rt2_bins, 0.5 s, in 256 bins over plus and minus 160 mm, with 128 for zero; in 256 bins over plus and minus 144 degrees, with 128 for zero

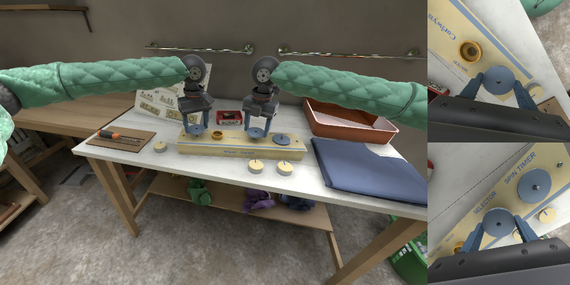R 711 -109 95, 0 0 -100, -51 -86 0, 66. L 715 117 96, 0 0 -100, -49 87 0, 66. Base. Camera 151 7 438, 81 6 -59, 8 -100 0

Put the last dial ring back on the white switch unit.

0 128 128 107 128 128 128 125 128 128 107 128 128 128 124 128 128 128
